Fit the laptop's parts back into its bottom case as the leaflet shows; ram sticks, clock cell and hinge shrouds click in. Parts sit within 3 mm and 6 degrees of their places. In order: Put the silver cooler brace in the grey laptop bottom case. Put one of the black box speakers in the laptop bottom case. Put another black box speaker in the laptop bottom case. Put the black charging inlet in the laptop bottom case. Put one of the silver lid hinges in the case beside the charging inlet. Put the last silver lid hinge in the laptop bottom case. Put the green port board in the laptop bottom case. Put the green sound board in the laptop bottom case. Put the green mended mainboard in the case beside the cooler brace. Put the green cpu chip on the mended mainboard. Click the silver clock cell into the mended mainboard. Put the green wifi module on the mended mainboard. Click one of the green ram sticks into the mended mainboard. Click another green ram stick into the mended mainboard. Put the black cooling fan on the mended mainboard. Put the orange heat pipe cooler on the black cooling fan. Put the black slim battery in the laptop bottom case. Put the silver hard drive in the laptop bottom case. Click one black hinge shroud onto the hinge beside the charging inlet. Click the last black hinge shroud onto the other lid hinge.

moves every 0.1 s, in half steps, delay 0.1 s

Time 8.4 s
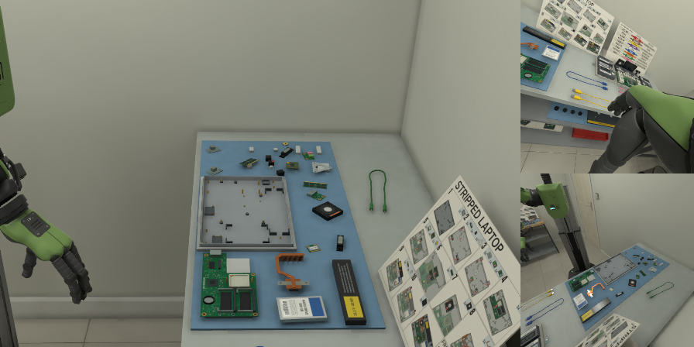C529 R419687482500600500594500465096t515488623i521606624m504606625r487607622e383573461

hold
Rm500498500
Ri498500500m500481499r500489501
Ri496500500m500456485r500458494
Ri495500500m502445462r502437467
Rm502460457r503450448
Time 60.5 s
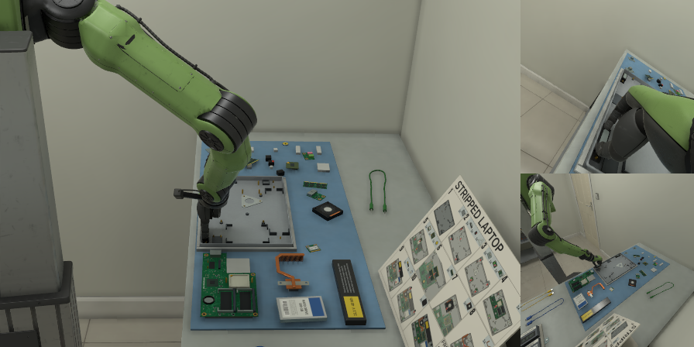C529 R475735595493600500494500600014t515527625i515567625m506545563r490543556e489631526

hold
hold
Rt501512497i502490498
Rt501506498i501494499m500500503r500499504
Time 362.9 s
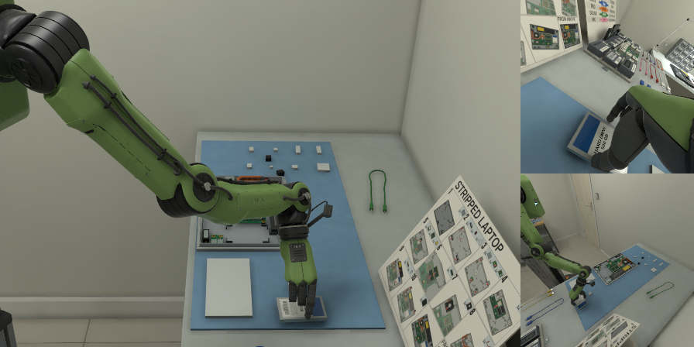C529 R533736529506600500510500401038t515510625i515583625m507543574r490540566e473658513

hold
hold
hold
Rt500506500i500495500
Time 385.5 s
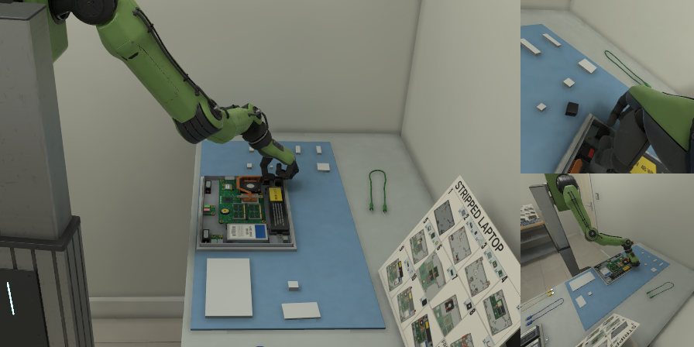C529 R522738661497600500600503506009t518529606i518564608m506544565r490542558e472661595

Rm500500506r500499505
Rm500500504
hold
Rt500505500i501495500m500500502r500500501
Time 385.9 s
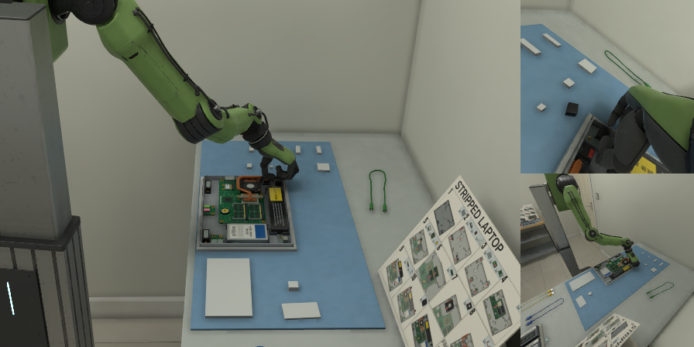C529 R522738661497600500600503506009t517529606i518564608m506544572r490540565e472661595

hold
Ri500495500
Rt500502500i500498500
hold
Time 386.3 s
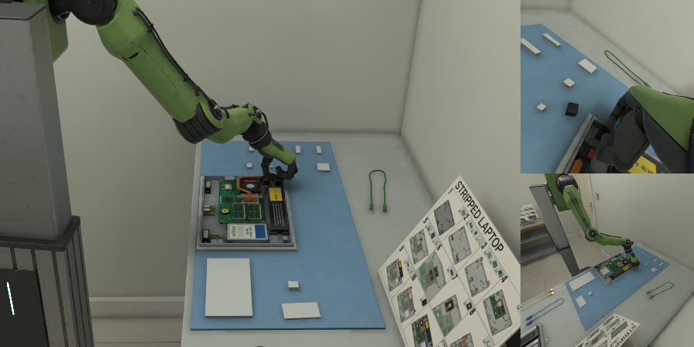C529 R522738661497600500600503506002t517534607i518559608m507543574r490540566e472661595

Rt500498500i500499500
Rt501500498i501496498m500500498r500500498
Rt500499499i500499499m499500500r500501500
R500502500t500503499i500498499m500500499r500500499
R500508500t500500501i500501501m500500501r500500501
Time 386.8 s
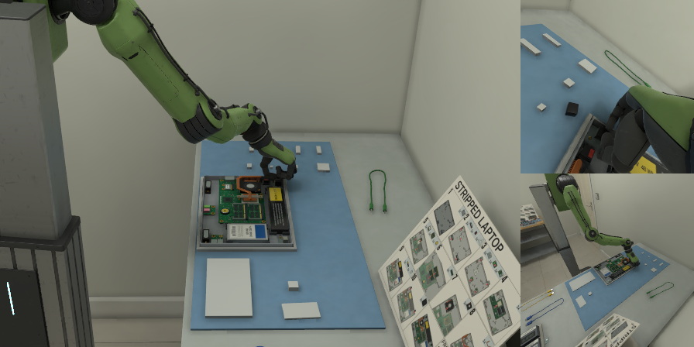C529 R523738661497600500600503506001t518534605i519557607m506543573r490541565e472661595

R500512500502502502500t500502500i500498500m500500499r500500499
R500514500502506502500t500500501i500502501m500500501r500500501
R500514500500508504500
R498518500500508504500t500500501i499503502
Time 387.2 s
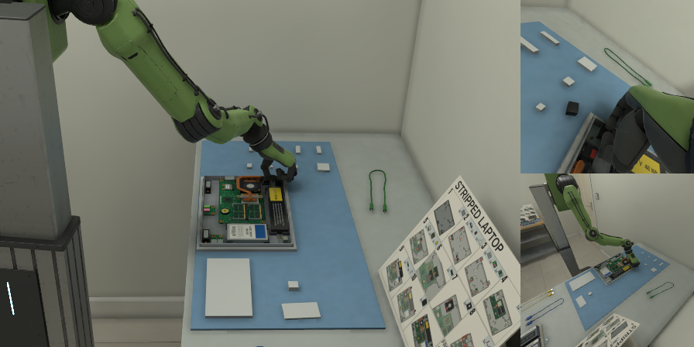C529 R523740661496600502600504502000t517536605i519556606m506543574r490540566e471661597

R500520498500506504500i499503502
Ri499503503
Ri500502502
Rt501502500i500499501m500500498r500500498
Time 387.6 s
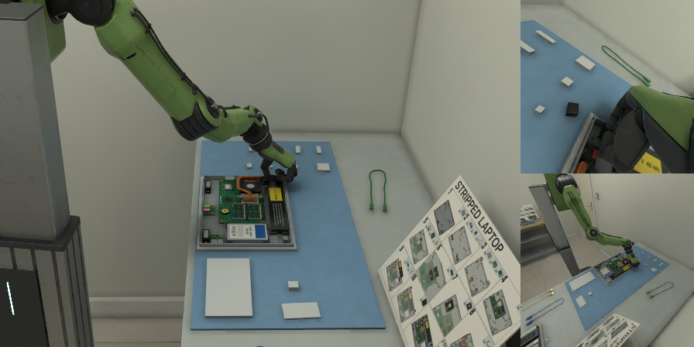C529 R523740661495600502600505500000t517536604i519556605m506543574r490540566e471661598

R500518498m500500497r500500497
R500520498m500500497r500500497
R502524500498502504500m500500497r500500497
R502526500m500500497r500500497
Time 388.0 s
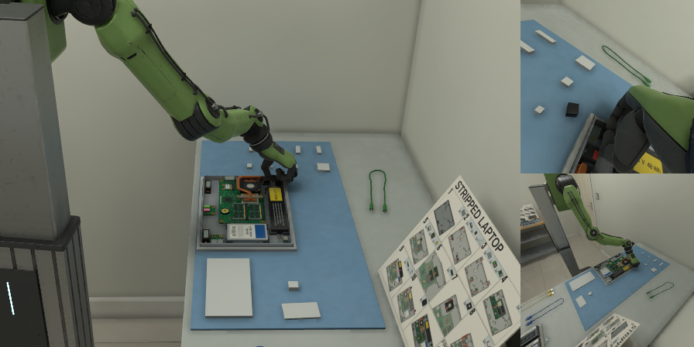C529 R523741661495600502600505499000t517538603i519554603m507543571r490540563e471661599

R500524498498502504500
Rm500500497r500500497
hold
R498522498
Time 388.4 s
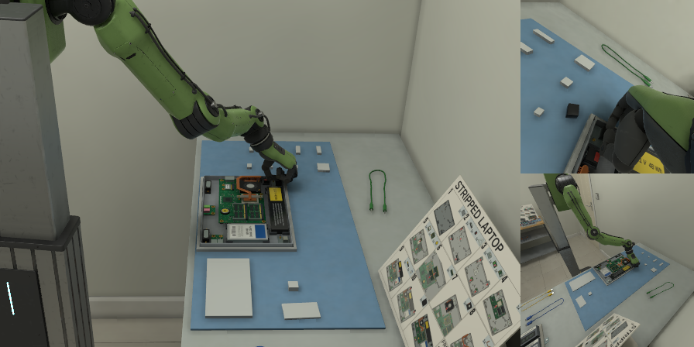C529 R523741661495600503600505498000t517539602i520553602m507544567r490540559e471661600

R500516498498496502500t501499503i499503504m500500499r500501500
R500506498496488500500t501497504i499505505m500500502r500500503
R500490496496486496500t500495504i498507505m500498504r500499506
R498474490496492494500t500493503i498508504m500500507r500499506
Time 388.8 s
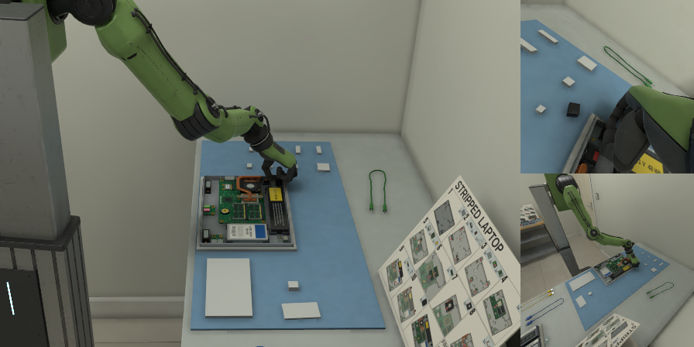C529 R523740661496600501600504504000t518537605i519555605m507543569r490540562e471661597

R501462486498496494500t500495502i498508503r500500504
R499462486498498494500i499503501
R499472488498500496500
R498488496i500499500
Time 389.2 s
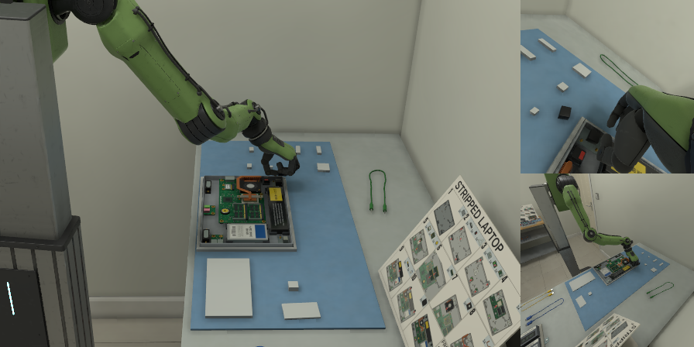C529 R523733659500600500600500506005t517533607i518562608m507543574r490540566e474660592

R500498500500500500500
hold
hold
R505504518500486500500t500495500i500505500
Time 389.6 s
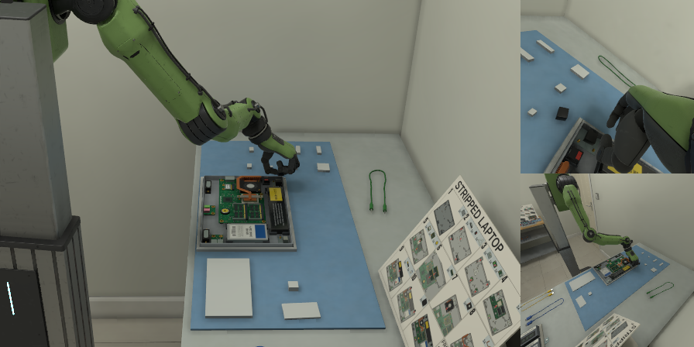C529 R523732658501600500600499505005t518532607i518561608m507543574r490540566e474660590

R510508541498472500500
R513512557498462498500
R515512563498456496500
R510512551500460494500
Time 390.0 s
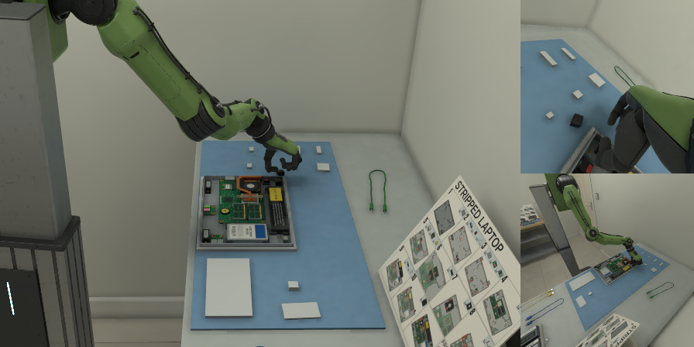C529 R526734667502600499596499526012t517528607i518566608m507543574r490540566e474660595

R504510532502472494500
R501506514502484496500
R502502508
R500500502500498500500
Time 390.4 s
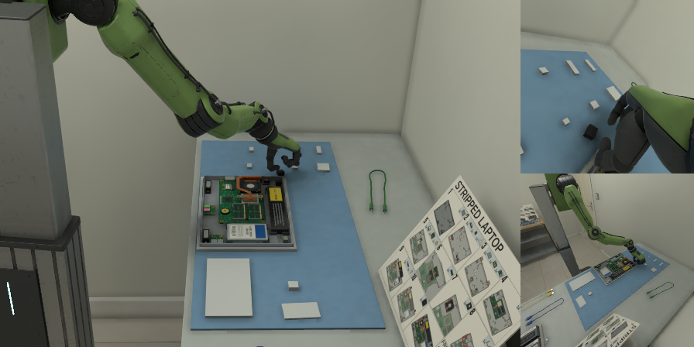C529 R526736673505600500590496544012t518528607i518566608m507543574r490540566e472660601

hold
R500500500
hold
hold
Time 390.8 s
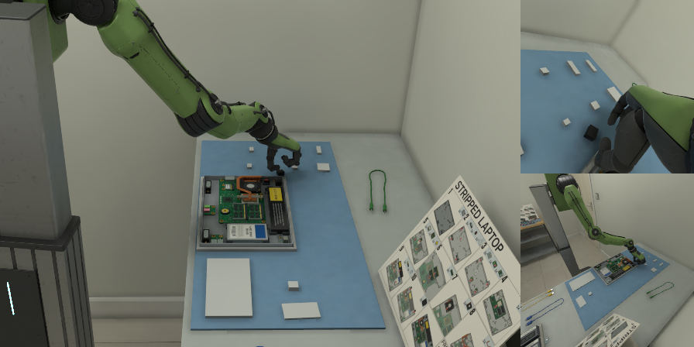C529 R527736674505600500590496544012t518528607i518566608m507543574r490540566e472660601

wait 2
R496504508
R493510516498498504500
R493516518
R493520516498500504500
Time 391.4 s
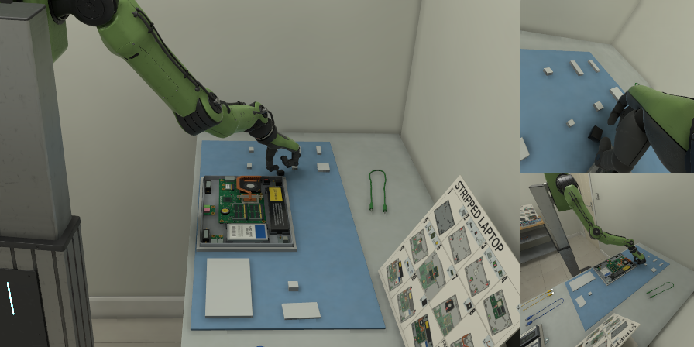C529 R526738676504600499589497545012t518528607i518566608m507543574r490540566e471660603

R496518508500500504500
R498514504
R500508500
hold
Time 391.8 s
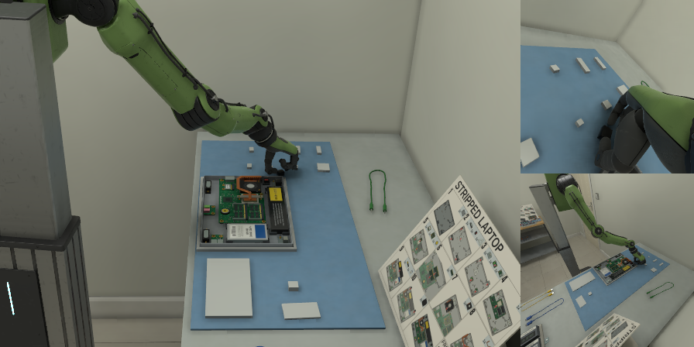C529 R525741677501600499589499545012t518528607i518566608m507543574r490540566e470660609

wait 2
Rt500505500i500495500
hold
Ri500494500
Ri501495500
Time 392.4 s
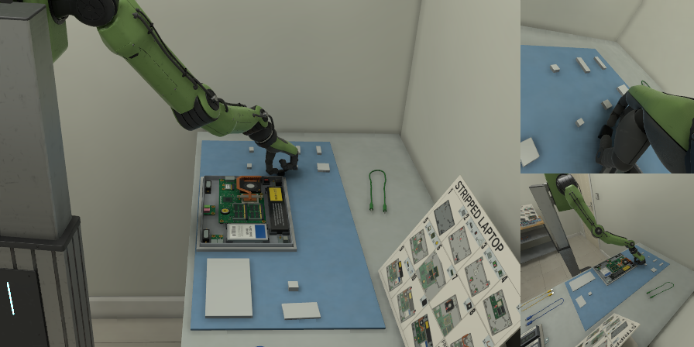C529 R525741677502600499589499545006t517531607i518562608m507543574r490540566e470660609

Rt500499499i500498499
Rt500502497i501497497m500500497r500500497
R498498500
R498492500t501505498i501496498m500500497r500500497
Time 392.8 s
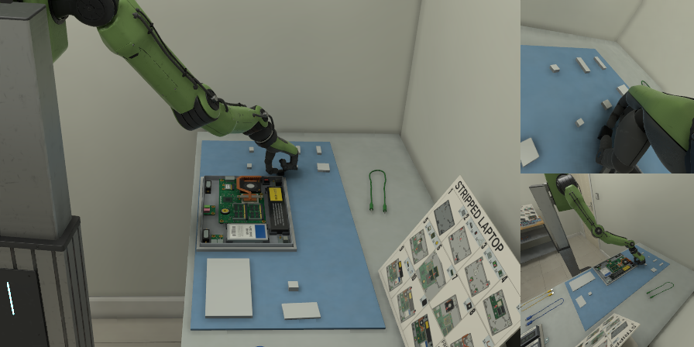C529 R525741677502600499589499545006t517531606i518561608m507544572r490540564e470660609

R500484500498500498500t500503499m500500497r500500497
R500478500m500500497
R500474500498500498500m500500497r500500497
R500470500496502498500
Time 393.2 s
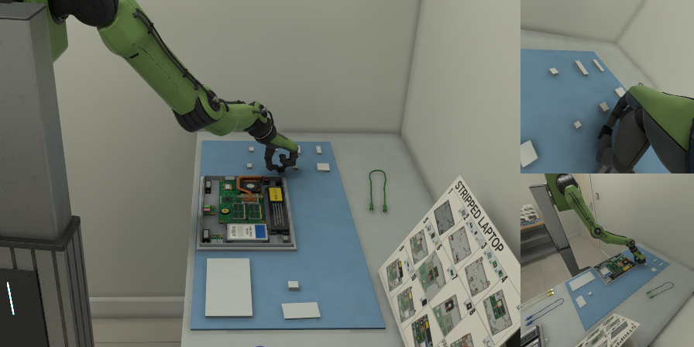C529 R525737677503600498589498545006t518531607i518561608m507544568r490540560e471660606

R500476500m500500497r500501498
R498488502
R498498500500500500500
Rm500501499r500501499
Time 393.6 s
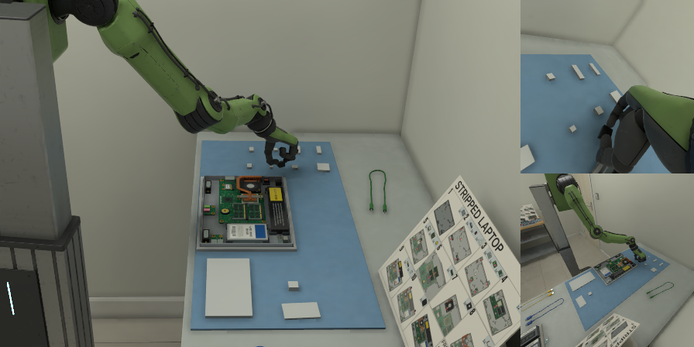C529 R525734677504600496590498544006t518531607i518561608m507544565r490541558e471660605

hold
B499500496
B497500484
B493500466
R502498496 B490500450
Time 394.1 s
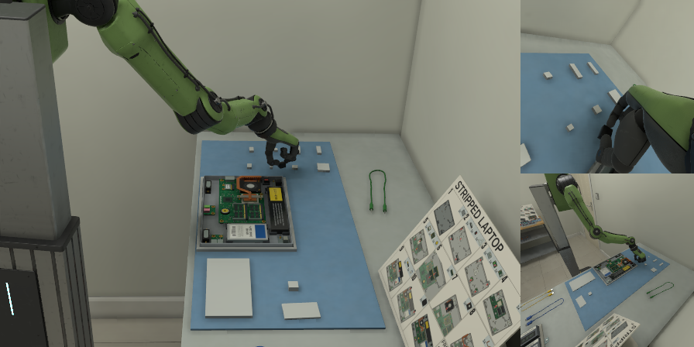C529 R526734675504600496591498542007t518531607i518561608m507545564r490542557e472660603

R502498494 B488501438
B487501432
R498500498 B486501432
R498500500 B487501439
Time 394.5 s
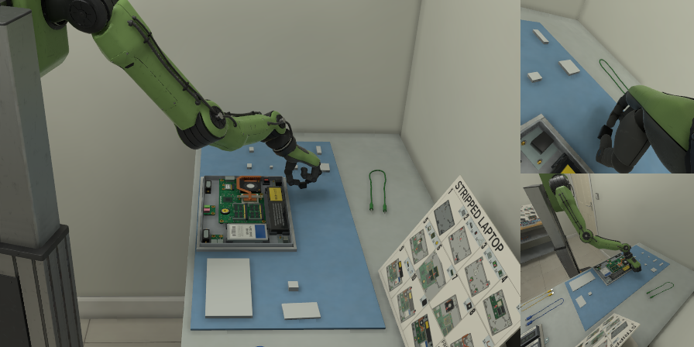C529 R541734643503600495596498527007t518531607i518561608m507545564r490542557e475660582

B490501449
R500500502 B493500464
R500500504 B496500481
R500498506
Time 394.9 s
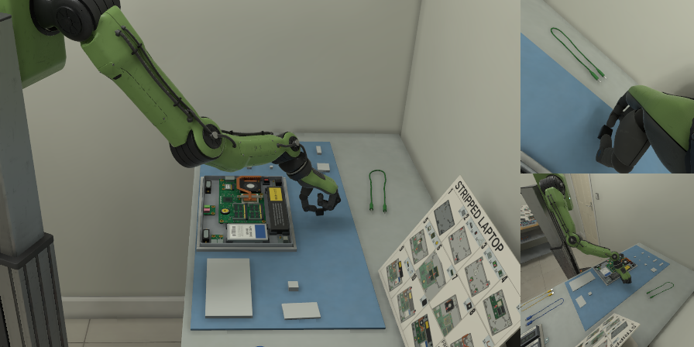C529 R548734612503600495599498511007t518531607i518561608m507545564r490542557e473660562

R500498506
hold
hold
hold
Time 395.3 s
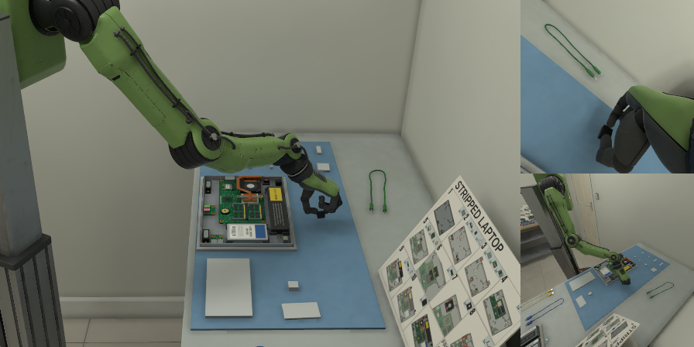C529 R548734612502600495599498511007t518531607i518561608m507545564r490542557e473660562

R500498492502512502500
R503496484504524502500
R503492476506536504500
R502490468508544504500
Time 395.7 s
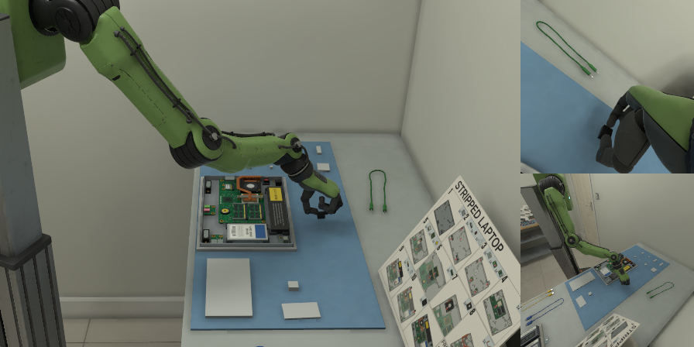C529 R549733610500600497600500499007t518531607i518561608m507545564r490542557e474659562

R502490464508548502500
R500492464506548502500
R496490466504548502500
R490492467502550502500
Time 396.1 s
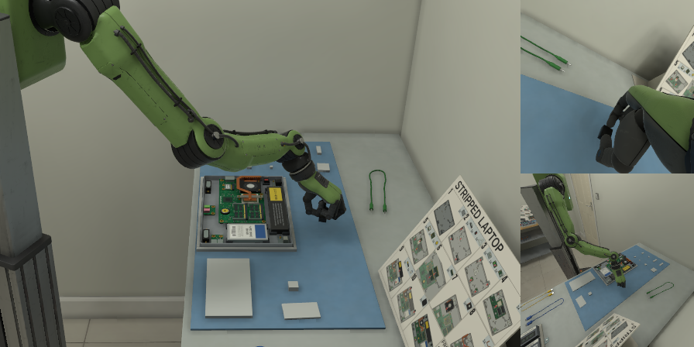C529 R549732603498600503594503465007t518531607i518561608m507545564r490542557e475658561

R485494469502550502500
R481496473500550502500
R477498477500548502500
R471502481498548500500
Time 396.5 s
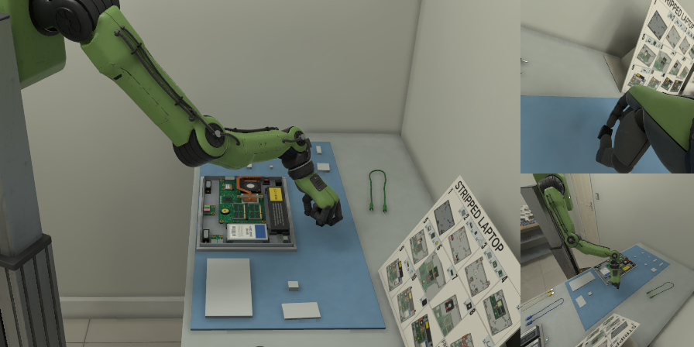C529 R546731598498600505578504437007t518531607i518561608m507545564r490542557e476658562

R467504482498548500500
R465504486498550500500
R458506492496548500500
R454508496494548500500
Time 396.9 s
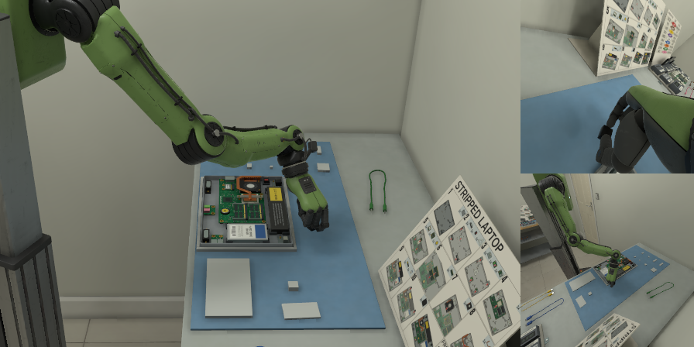C529 R540732594500600504550504414007t518531607i518561608m507545564r490542557e475659565

R450508498494548500500
R450508502492546500500
R458506500492536500500
R468504500494524498500
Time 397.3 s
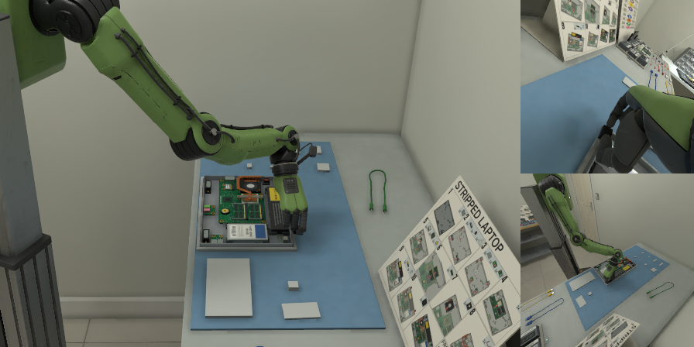C529 R528733593502600499515499401007t518531607i518561608m507545564r490542557e472660573

R482502499496514500500
R492502502
R498500502500502500500
hold
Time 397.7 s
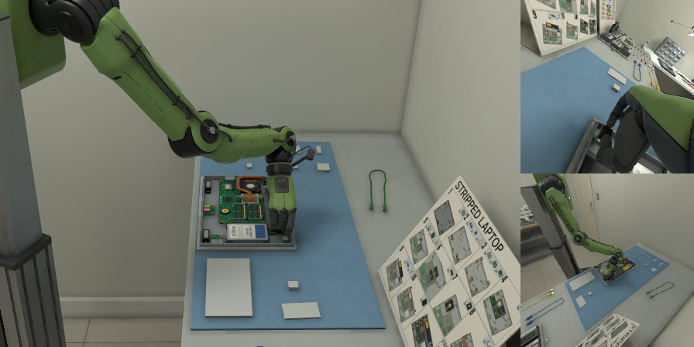C529 R525734593502600497506496400007t518531607i518561608m507545564r490542557e472661574

hold
R498508498t501504498
R496516496502502498500
R496520498
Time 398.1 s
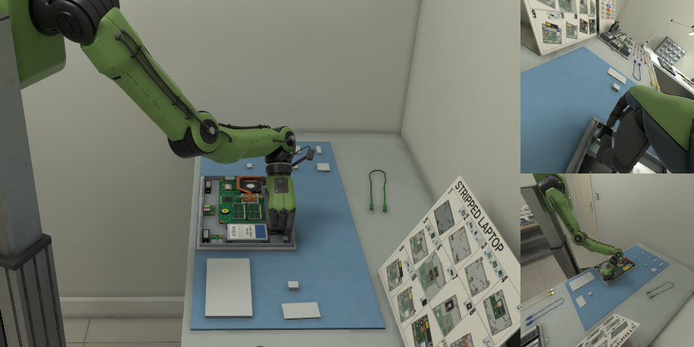C529 R525735593502600497505497400007t518531607i518561608m507545564r490542557e471661574

R498520498502500498500
R500516500
R500512500502500500500
hold
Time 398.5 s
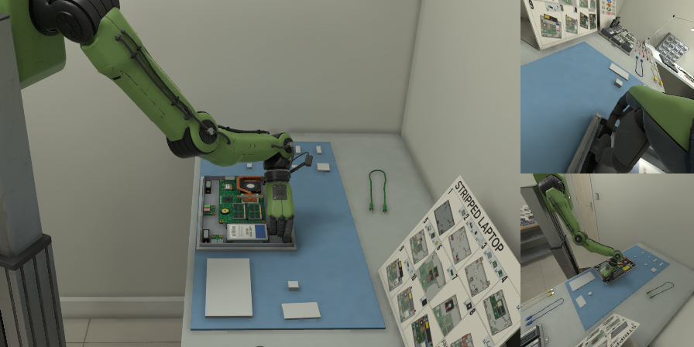C529 R524739592503600498505498400007t518531607i518561608m507545564r490542557e471661575

R500502500
hold
hold
Rt500503498i500497499
Rt500501500i500499500
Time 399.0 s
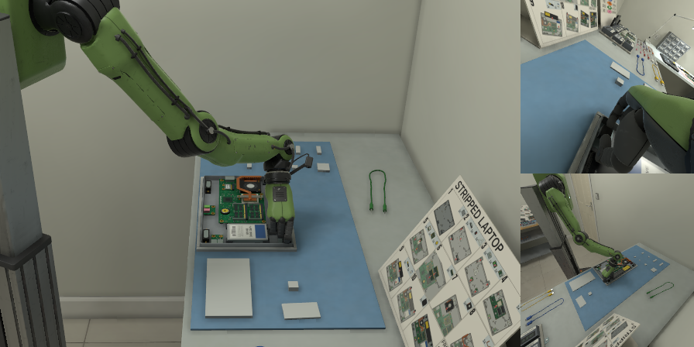C529 R525739593503600499504499400007t519531607i518561608m507545564r490542557e471661575

Rt500499500i500501500
Rt500497501i500502500
Rt500496501i500504500
Rt500498500m500499504r500499503
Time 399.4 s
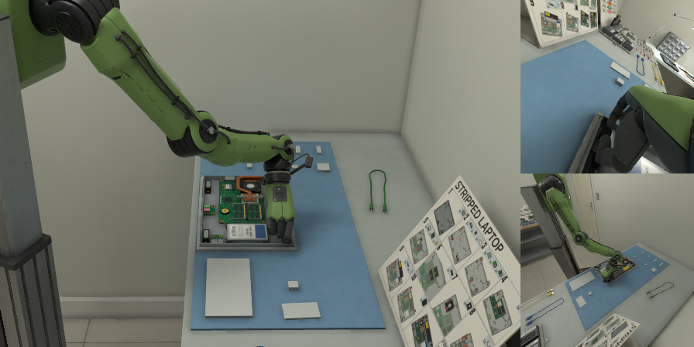C529 R525739593503600499504499400008t518530607i518562608m507545564r490542557e471661575

Rt499499499m500500506r500499505
Rt499500499i499501500m500500506r500499506
Rm500500505r500499505
R500496500m499499504
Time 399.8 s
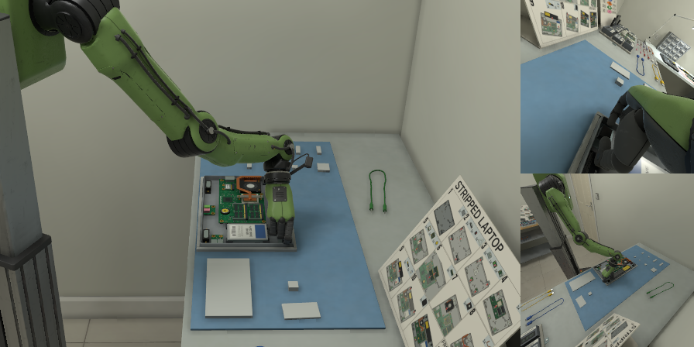C529 R525739592503600499504499400012t518528606i518565608m507544570r490541562e471661575

R500494500498500502500r500500502
R498492500498500504500
R498492500498500504500
hold
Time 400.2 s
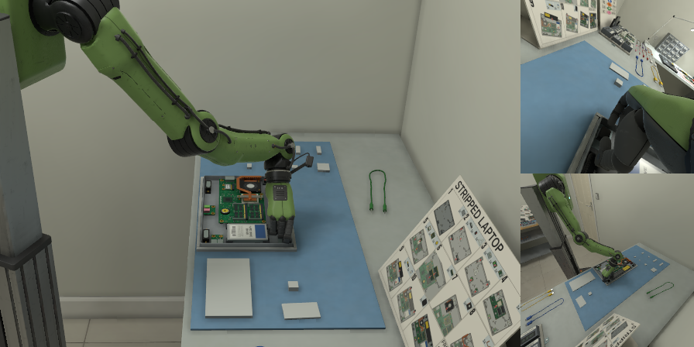C529 R524738592502600498505497400011t518528606i517566608m506543574r490540566e471661575

hold
hold
Rt500505500i501495500
hold
Ri501494500
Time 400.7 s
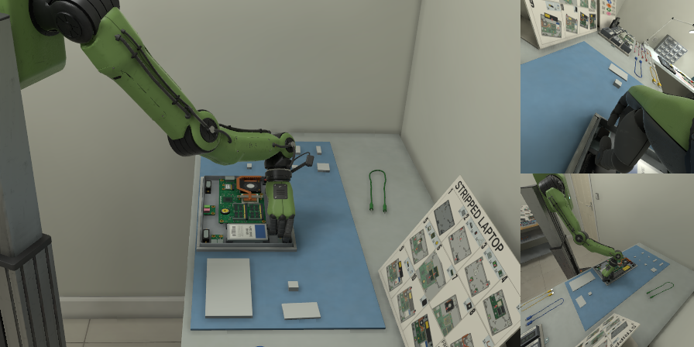C529 R524738592501600497505497400008t518530606i518563608m506543574r490540566e471661576

Rt500502500i500496500
hold
Rt500502500
Rt500501500i500499499
Rt500501499i500496498m500501499r500500499
R500502500t500501500i500499500m500501501r500500501
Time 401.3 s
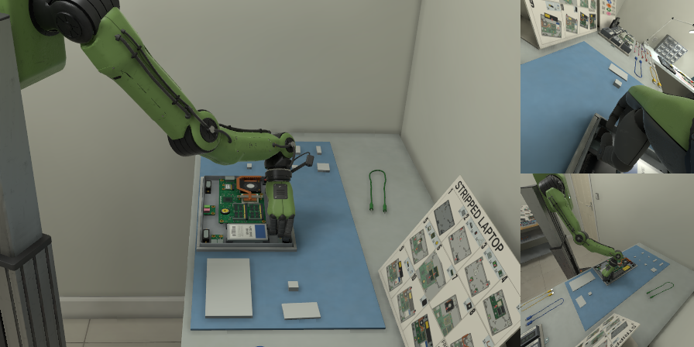C529 R524738592501600497505497400001t518535606i518559608m506543574r490540566e471661576

R500508500t500501499i500498499m500500501r499500500
R500512502502502500500t500501500i500501500r500500501
R500514502502504500500
R500514500500506500500
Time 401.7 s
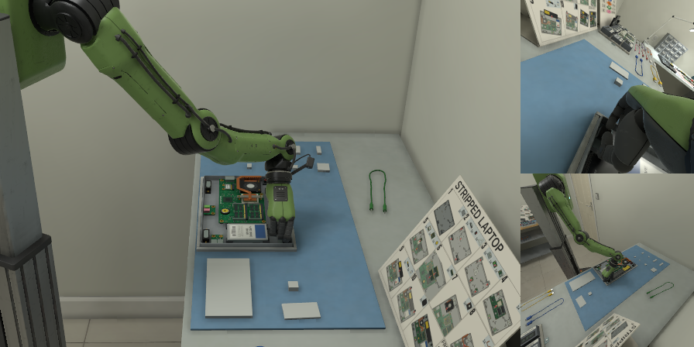C529 R524739593501600498504498400000t517536605i519558607m506543574r490540566e471660577

R498518500500508502500t500498501
R498520500500506502500t501501500i500499500m500500499r500500499
Rt501502500i500497500m500500497r500500497
hold
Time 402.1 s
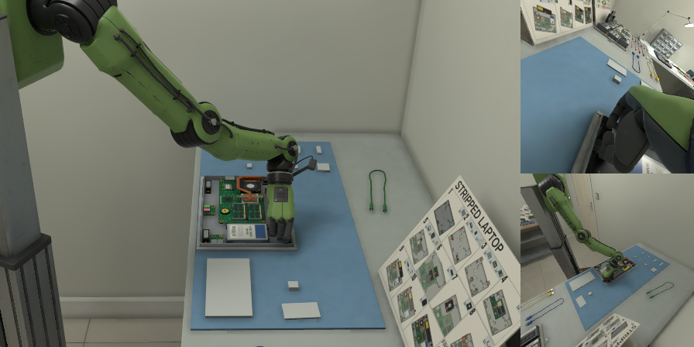C529 R525740593501600498499498400000t517537604i519558605m506543573r490541565e473658581

Rm500500497r500500497
Rm500500497r500500497
R500510500500496502500i500499502r500500498
R502500500500490502500t501498502i500501502m500500501r500500501
R500488500498488502500t500496503i499503503r500500504
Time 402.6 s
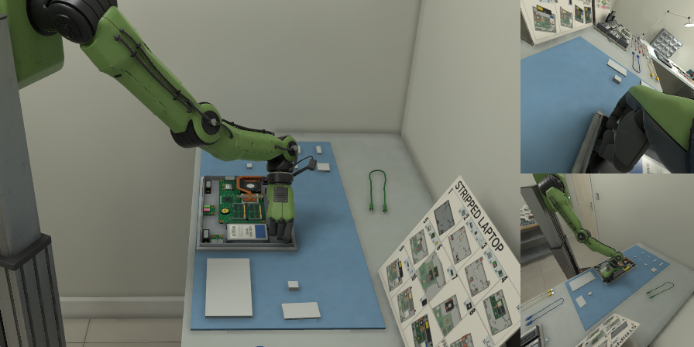C529 R525740593501600498499498400000t517538603i519557605m506543569r490541561e473659580

R492472500496492500500t500495502i499504502m500500502r500500504
R486462501496498498500m500500502r500500503
R482464499494500498500m500500502
R488474497m500500502
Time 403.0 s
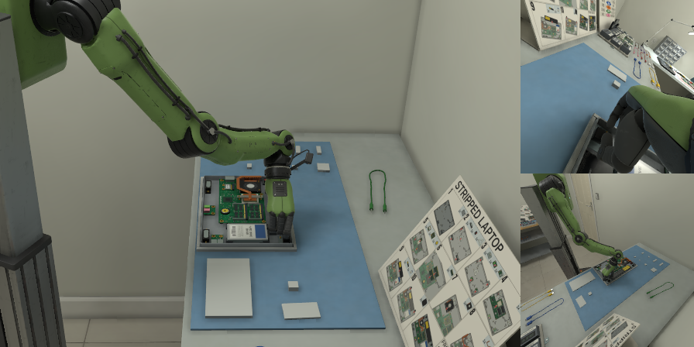C529 R523735593501600496505496400003t518534606i518561608m506543571r490540566e471661574

Rm500500502
hold
hold
hold
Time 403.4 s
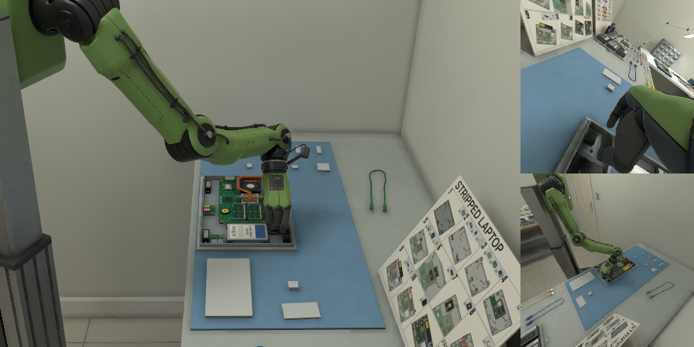C529 R522732592502600494505494400004t518533606i518561608m506543574r490540566e470662572

R514484493498498498500t500491502i499508500
R533468484498494496500t499484501i498517500
R553454473496490494500t497483507i497523511
R566448463494488494500t498483514i498524518
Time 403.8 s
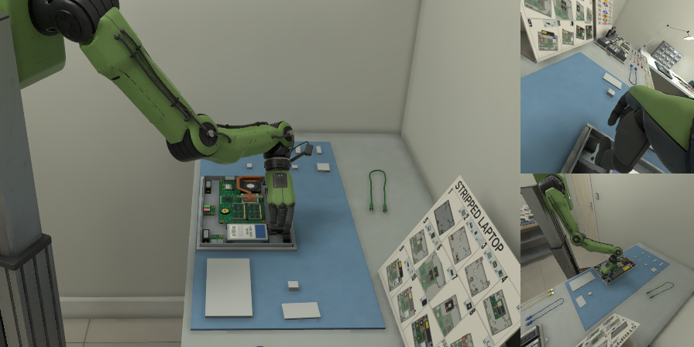C529 R527728590504600493508493401022t517522608i516573609m506543574r490540566e473660569

R568444457494486492500t498475516i499522514
R564446459494484490500t500475509i501515505
R550456466494488492500t500482501i501511499
R533470476496492494500t500492498
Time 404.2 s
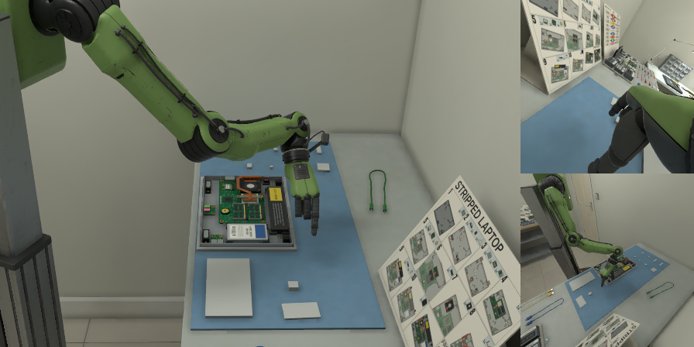C529 R541717582511599490517488402065t515493624i515601625m506543574r490540566e479655562

R517484487
R508492494498498498500
hold
hold
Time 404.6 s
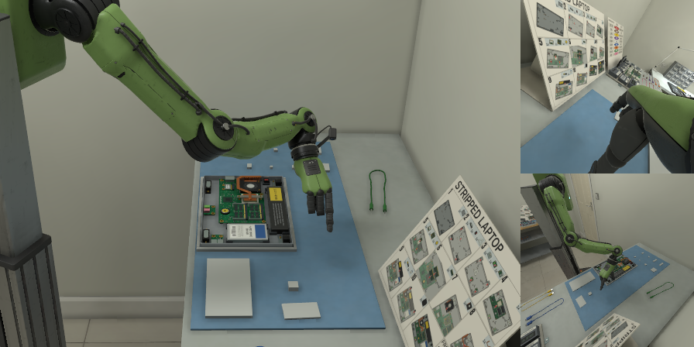C529 R545713580513599489520487403071t515488623i515606624m506543574r490540566e480654560

hold
hold
hold
R500500500
